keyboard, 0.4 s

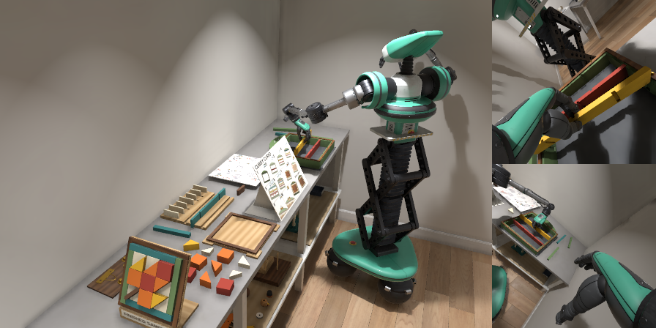R 900 563 2562, 1 100 -1, -95 1 32, 96, tips 15 -12 123, 21 106 124, 4 106 125, -13 107 122, -28 104 102. L 361 997 2417, 4 100 6, -90 2 43, 7, tips 15 -36 125, 24 -58 125, 6 -58 125, -10 -43 56, -22 -42 51. Base. Camera 1089, 0 43 90, 100 0 0

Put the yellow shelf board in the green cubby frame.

L> f4 s1 k1 j1 x7
